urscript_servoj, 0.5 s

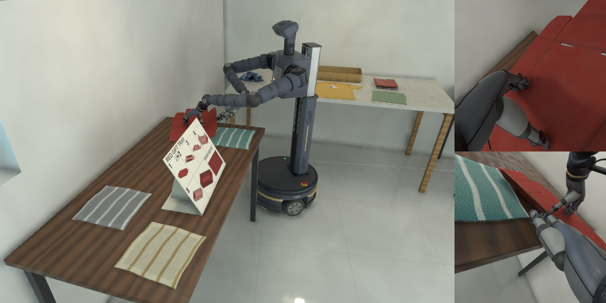R joints 79 18 -113 115 16 -70 108, 460 56 776, 16 19 -97, 94 26 21, 30, tips 56 104 74, 27 143 97, 4 154 100, -18 145 98, -40 123 85. L joints 74 17 -85 57 69 -44 12, 712 46 795, 3 -2 -100, -85 53 -4, 96, tips 15 14 122, 21 -106 124, 4 -107 125, -13 -107 121, -28 -104 102. Torso joints 615. Base. Camera 920 1997 1703, -19 -85 -50, -97 23 -1
servoj([1.3786, 0.3186, -1.9699, 2.0131, 0.2757, -1.2201, 1.8820]) # right
rq_move(175) # right
set_thumb([0.056, 0.104, 0.074]) # right
set_index([0.027, 0.143, 0.097]) # right
set_middle([0.004, 0.154, 0.100]) # right
set_ring([-0.018, 0.145, 0.098]) # right
set_little([-0.040, 0.123, 0.085]) # right
servoj([1.2954, 0.2967, -1.4749, 1.0004, 1.2087, -0.7672, 0.2091]) # left
rq_move(0) # left
set_thumb([0.015, 0.014, 0.122]) # left
set_index([0.021, -0.106, 0.124]) # left
set_middle([0.004, -0.107, 0.125]) # left
set_ring([-0.013, -0.107, 0.121]) # left
set_little([-0.028, -0.104, 0.102]) # left
set_torso([0.615])
set_base([0.000, 0.000, 0.0000])

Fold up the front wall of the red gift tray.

servoj([1.4058, 0.3326, -1.9482, 2.0071, 0.3173, -1.1981, 1.8535]) # right
rq_move(176) # right
set_thumb([0.056, 0.103, 0.075]) # right
set_index([0.027, 0.143, 0.096]) # right
set_middle([0.004, 0.153, 0.102]) # right
set_ring([-0.017, 0.146, 0.097]) # right
set_little([-0.040, 0.123, 0.086]) # right
servoj([1.2884, 0.2868, -1.4770, 0.9772, 1.2225, -0.7744, 0.1921]) # left
rq_move(16) # left
set_thumb([0.015, 0.007, 0.124]) # left
set_index([0.021, -0.107, 0.124]) # left
set_middle([0.004, -0.100, 0.127]) # left
set_ring([-0.012, -0.106, 0.122]) # left
set_little([-0.029, -0.104, 0.102]) # left
set_base([0.000, 0.000, 0.0001])
